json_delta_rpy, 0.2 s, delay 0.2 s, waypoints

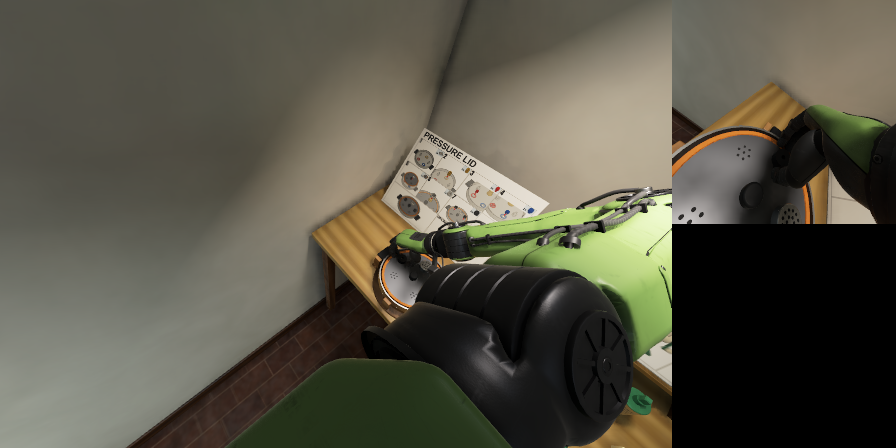R 285 -430 85, 0 0 -100, 99 10 0, 33, tips 15 23 124, 24 70 125, 7 71 125, -10 40 66. Base. Head -37 54. Camera 108 -44 785, 46 -35 -81, -61 -80 0

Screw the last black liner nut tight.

{"arm": {"position": {"x": 0.9, "y": -1.2, "z": -0.6}, "rotation": {"roll": -0.3, "pitch": 0.0, "yaw": -0.3}, "grip": 0.21, "thumb": {"thumb_x": 0.1, "thumb_y": 5.1, "thumb_z": 0.0}, "index": {"index_x": 0.0, "index_y": -8.0, "index_z": 0.0}, "middle": {"middle_x": 0.0, "middle_y": -8.3, "middle_z": 0.0}, "ring": {"ring_x": 0.0, "ring_y": 0.0, "ring_z": 0.1}}, "head": {"pan": 0.2, "tilt": -0.4}}
